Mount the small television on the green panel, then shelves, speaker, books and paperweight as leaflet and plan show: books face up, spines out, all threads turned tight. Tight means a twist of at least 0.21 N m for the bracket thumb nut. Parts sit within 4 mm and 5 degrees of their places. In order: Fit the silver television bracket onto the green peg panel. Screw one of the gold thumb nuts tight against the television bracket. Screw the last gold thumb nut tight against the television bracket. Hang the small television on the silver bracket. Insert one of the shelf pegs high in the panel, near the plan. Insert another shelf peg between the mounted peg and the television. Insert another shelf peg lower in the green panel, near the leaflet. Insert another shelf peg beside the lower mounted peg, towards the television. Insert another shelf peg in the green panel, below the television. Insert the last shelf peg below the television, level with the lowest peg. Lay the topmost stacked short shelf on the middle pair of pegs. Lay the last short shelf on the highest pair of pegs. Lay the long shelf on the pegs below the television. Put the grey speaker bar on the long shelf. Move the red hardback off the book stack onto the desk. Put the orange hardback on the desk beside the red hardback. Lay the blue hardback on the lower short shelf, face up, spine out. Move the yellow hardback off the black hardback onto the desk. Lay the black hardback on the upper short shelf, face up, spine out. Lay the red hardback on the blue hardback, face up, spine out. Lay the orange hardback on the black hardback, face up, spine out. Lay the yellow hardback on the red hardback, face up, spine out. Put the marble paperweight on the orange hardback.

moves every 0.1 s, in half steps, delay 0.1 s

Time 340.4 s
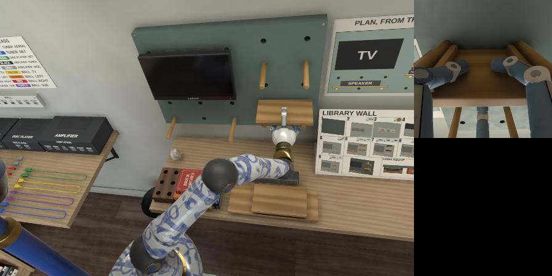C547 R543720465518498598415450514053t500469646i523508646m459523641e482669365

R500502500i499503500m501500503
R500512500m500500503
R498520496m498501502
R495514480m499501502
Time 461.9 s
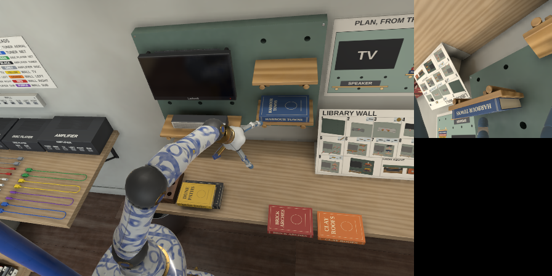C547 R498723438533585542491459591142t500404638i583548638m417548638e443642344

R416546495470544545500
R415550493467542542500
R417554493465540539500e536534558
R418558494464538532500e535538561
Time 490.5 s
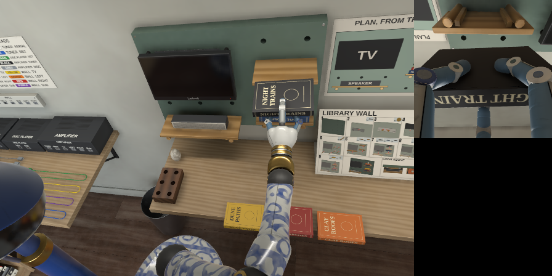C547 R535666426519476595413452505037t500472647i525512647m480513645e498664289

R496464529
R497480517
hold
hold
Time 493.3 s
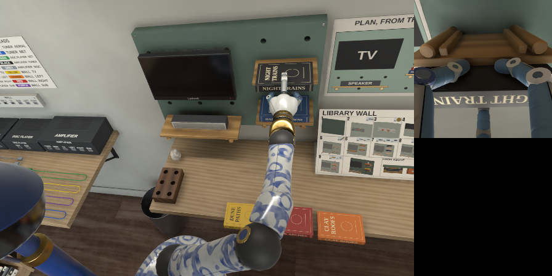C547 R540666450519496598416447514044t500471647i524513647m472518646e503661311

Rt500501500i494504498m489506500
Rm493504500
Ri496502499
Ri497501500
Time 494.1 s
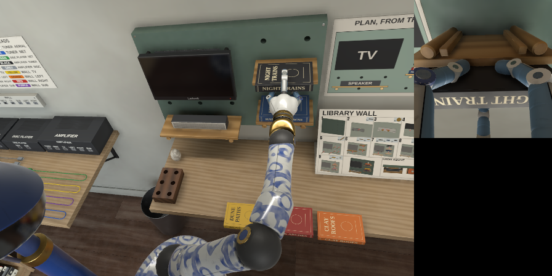C547 R540666450519497598417447514053t500471647i524513647m460525645e503661311

Rt500494500i506505499m510493501
R500508500t500488500i513509499m506495502
R499520498t500484500i519514498m499499501
R495516480t500486500i516510499m494503500
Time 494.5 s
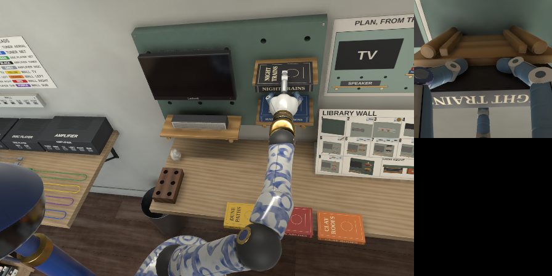C547 R540667450519496598417447514056t500466647i529516647m465521646e503661311

R489506459i507504500
R487498440
R487496440
R490480456497500499500
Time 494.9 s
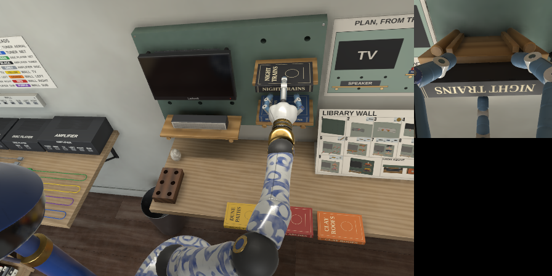C547 R538669442519496598417447514080t500452647i542525646m459524646e501660304

R493464477496500495500
R496456491495498494500
R497458499494498496500
R502474499496500497500
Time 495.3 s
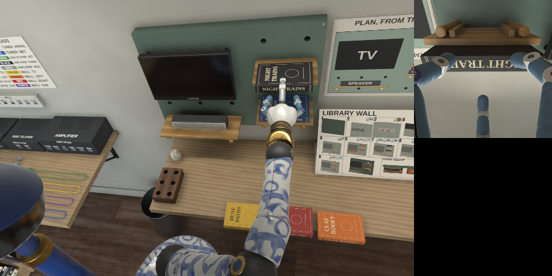C547 R536662436519499598415449516080t500452647i542524647m459524646e500663296

hold
hold
R500500500
R499500503
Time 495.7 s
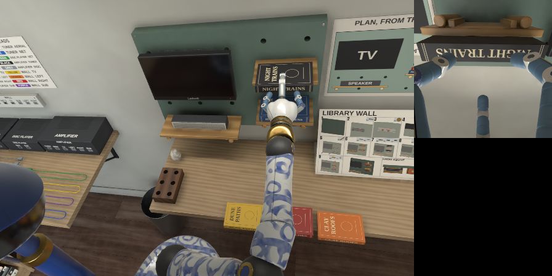C547 R537659436519500598415451517080t500452647i542524647m459524646e502666296

R501498511501500502500
R504498518501498502500
R506500522
R506500522
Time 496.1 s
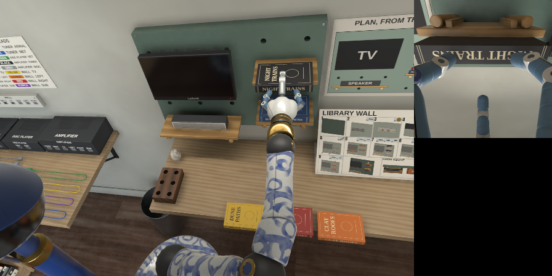C547 R537659438518500598415450516080t500452647i542524647m459524646e504666298

R502498523
R504500522
R504500522
R504500522
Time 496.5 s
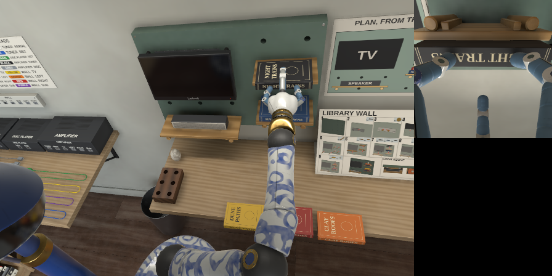C547 R538659443518500598415450515080t500452647i541524647m459524646e505666303

R505500524
R507500523
R506500522
R503498521
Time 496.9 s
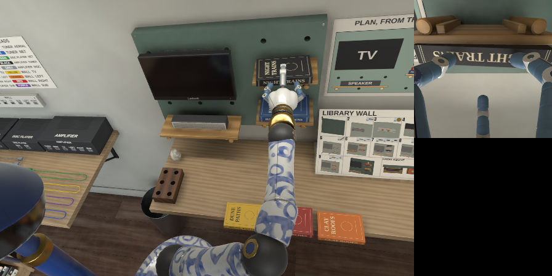C547 R539659448518500598415450515080t500452647i541524647m459524646e506665308

R502500514
hold
Ri500499500
hold
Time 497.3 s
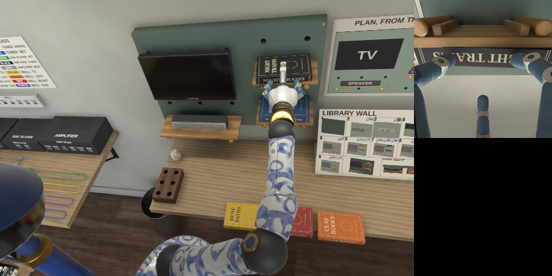C547 R539659450518500598415450515080t500452647i541525647m459524646e506665310

hold
hold
hold
R501498502
hold
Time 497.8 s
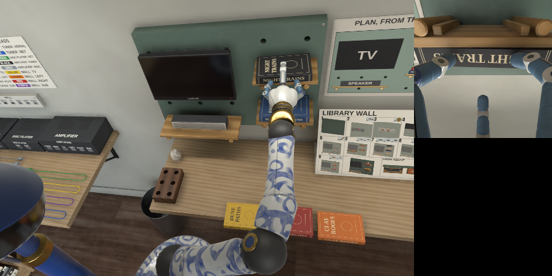C547 R539659450518500598415450516080t500452647i541524646m459524646e506664310

R501500502i500499500
hold
hold
R504500505
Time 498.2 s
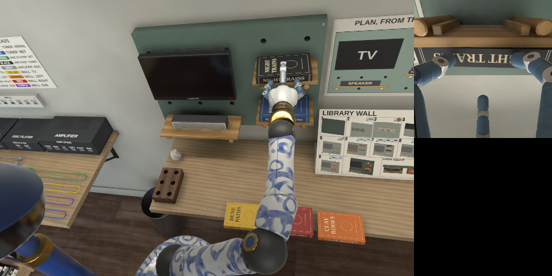C547 R539659450518500598415450516080t500452647i542524646m459524646e506665311

R507500510i500499501
R506500513
R505498511
R505498506i500499500
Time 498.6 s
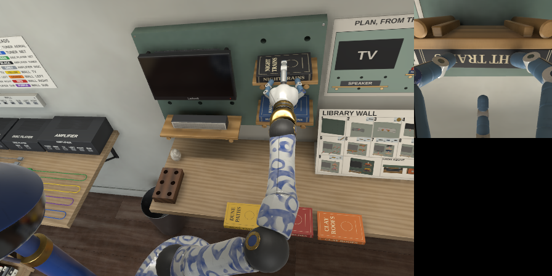C547 R540659452518500598415450515080t500452647i542524647m459524646e508666312

R504500503
hold
hold
R484496485494500492500
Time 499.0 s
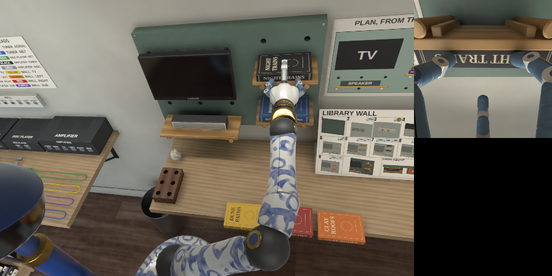C547 R541659453518500598415450515080t500452647i542524647m459524646e508666313

R465490472486500484500
R451482485481498478500
R447482509478496473500i500501500
R448484522476496472500
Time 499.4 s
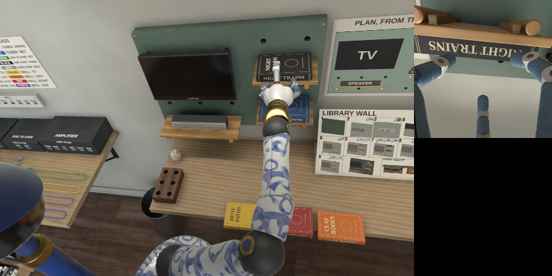C547 R534657449518507598410460519080t500452647i542523647m459524646e505663309

R446480521476496472500
R450480526479496474500
R460484532481496478500
R479492541489498485500
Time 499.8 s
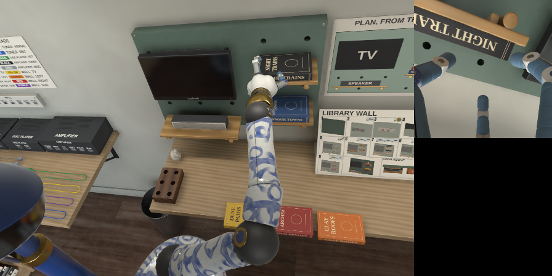C547 R523654454517520596404483521080t500452647i542524647m459524646e502659315

R499496545
R509498547
R512500545
R510500540
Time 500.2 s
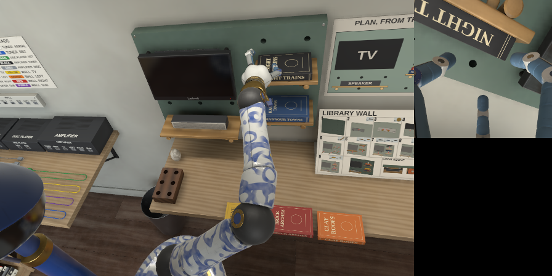C547 R521653464518524596403490520080t500452647i542524647m459524646e502658325

R510498535
R510498531
R509500529
R506500517
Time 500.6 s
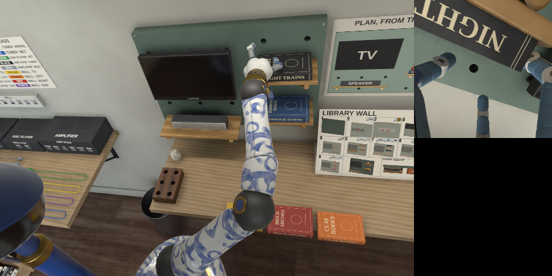C547 R523653472518524596403490520080t500452647i542524647m459524646e503660334

hold
hold
hold
hold
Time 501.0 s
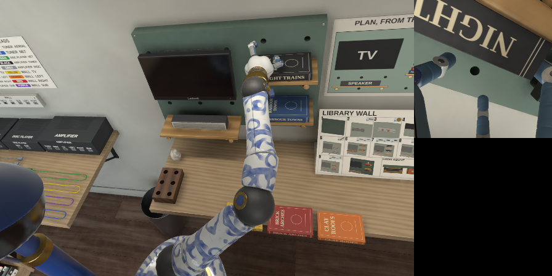C547 R524653474518524596403490521080t500452647i542524647m459524646e503661336

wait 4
R504500498
R505502497
R506502499
hold
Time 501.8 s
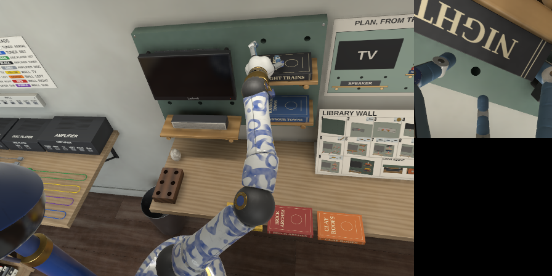C547 R525653474518524596403490521080t500452647i542524647m459524646e504661336

hold
hold
R504498498i500499500
R505498497
hold
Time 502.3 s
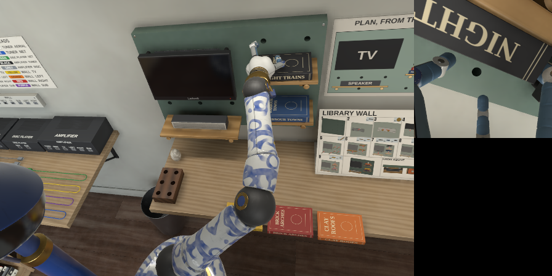C547 R525653474518524596403490521080t500452647i542525647m459524646e504661336

Ri499498499
hold
Ri499497499
hold
R502500499i499497500
R504500500i499496500
R506502499
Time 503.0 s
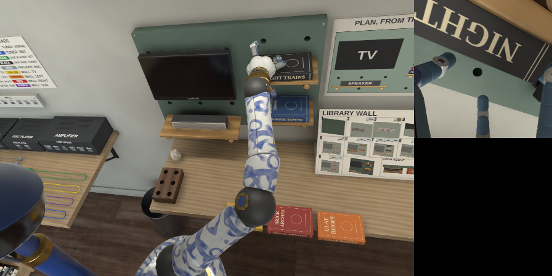C547 R526653473518523596403490521080t500452647i542525646m459524646e504662336

hold
R504500498i499496500
hold
hold
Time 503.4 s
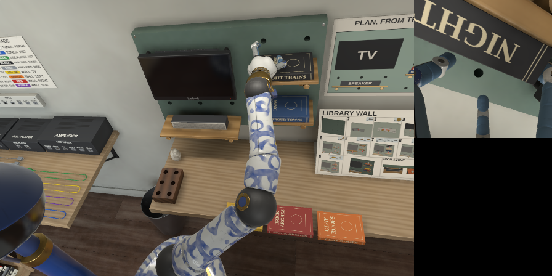C547 R527654473518524596403490521080t500452647i541524646m459524646e505662336

hold
R494500501t500503500i500498500m502499500
R488498499t500509500i500499500m507496500
R486498480t500502500i498500500m501499500
R486498456t500508498i487494498m511494498
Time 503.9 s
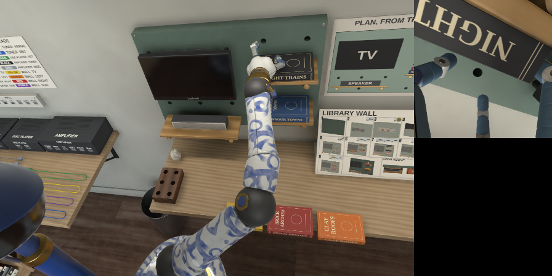C547 R526653473518523596403490521076t500455647i542523646m461523646e504661336

R483498431t500518495i473486493m523487493
R481500416t500505500i498499500m503498500
R488512413t500500501i502501502m498501502e492500409
R498530417503498501500i507504504e498512410
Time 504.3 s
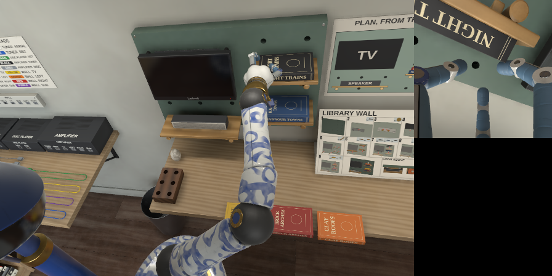C547 R522653460519523596403490521041t500469644i524514643m477514643e501657321

R511558429505498502500e497516418
R519578436508500503500e488510428
R519590442508500507500e475498441
R517592441505500511500
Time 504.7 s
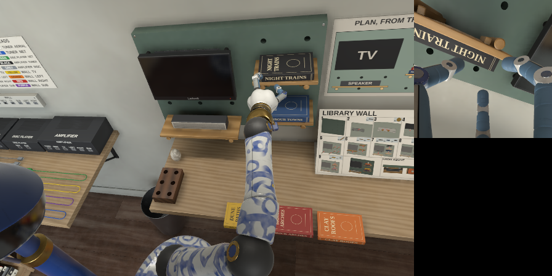C547 R524664443519519596403489521056t500464646i531518647m469518646e498658303

R514592440505500511500
R512590441505502511500
R512590441505502511500
R512590441505500511500
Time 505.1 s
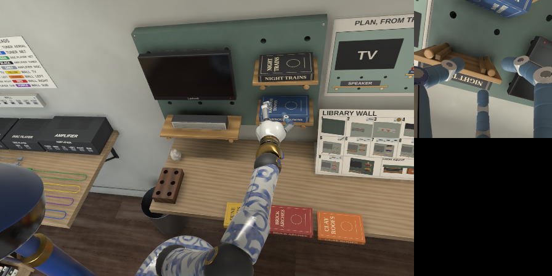C547 R528684431519515597404480522056t500464646i531518647m469518647e487652297

R512588441505500511500
R510588442504500509500
R509588443504500509500
R510588440504500509500e531560452
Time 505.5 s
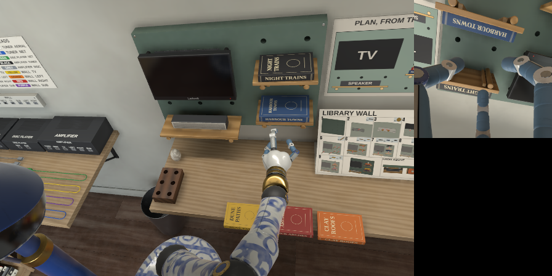C547 R531703417519512598406473521056t500464646i531518647m469518647e491658290

R510588440504502509500e527566450
R508588441502502510500e522568452
R507588444502500510500
R509586443504500509500
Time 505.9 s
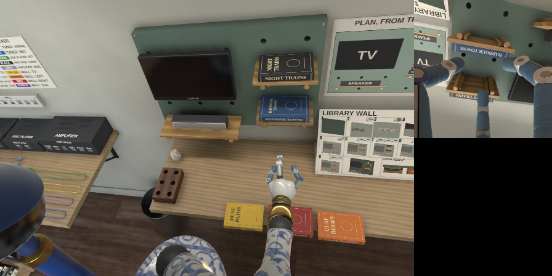C547 R533723404519510598409465521056t500464646i531518647m469518647e497672279

R508588441504500509500
R508588441504500509500
R508590441504500509500e504560471
R506590442504500509500e504558476
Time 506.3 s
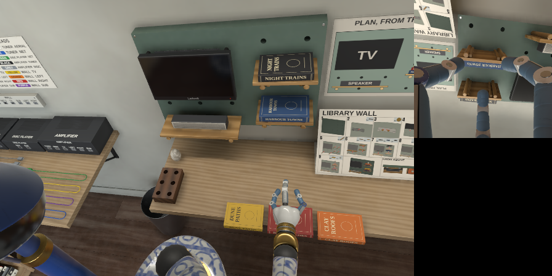C547 R534742391519507598411458520056t500464646i531518647m469518647e499687271

R504588443504500509500e505554482
R504588443503500507500e505554487
R504590443503500507500e507554490
R503592446504500505500e504562489
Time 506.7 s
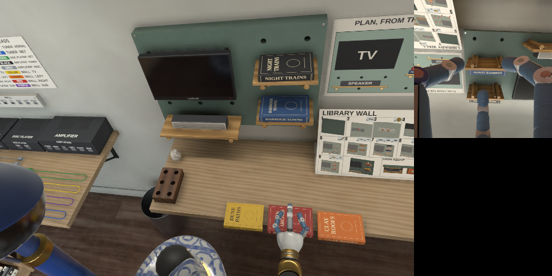C547 R536762379519504598414453519056t500464646i531518647m469518647e500700266

R500590447e504564494
R499586450503500501500e498562492
R496578458503500501500
R493568466502500499500
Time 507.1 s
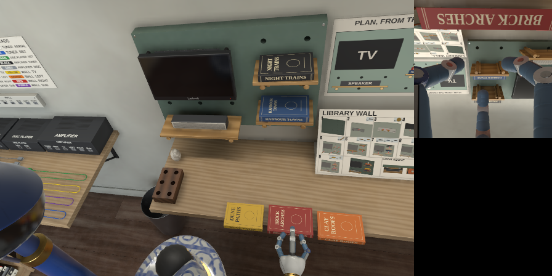C547 R536781367519501598415450517056t500464646i531518647m469518647e501714264

R486552480
R483538492
R488520497
hold
